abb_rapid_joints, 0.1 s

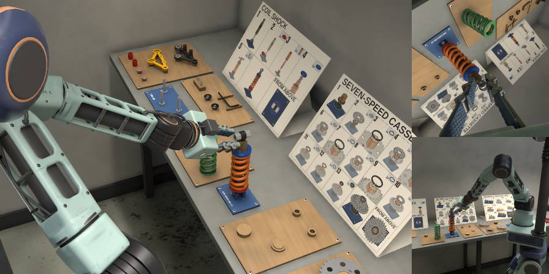R joints -77 50 -74 133 -27 -17 117, 578 14 223, 77 -29 -57, 60 62 50, 25. Torso joints 385. Base. Camera -369 -291 1053, 72 28 -64, 37 -93 1
MoveAbsJ [-77.0,49.7,-74.5,132.9,-26.7,-17.5,117.2], vmax, fine, tool0;
g_MoveTo 24.7;
Set_torso [385.0];
Set_base [0.0,0.0,0.0];

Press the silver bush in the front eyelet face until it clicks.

MoveAbsJ [-78.7,49.8,-74.8,133.6,-25.9,-17.0,117.2], vmax, fine, tool0;
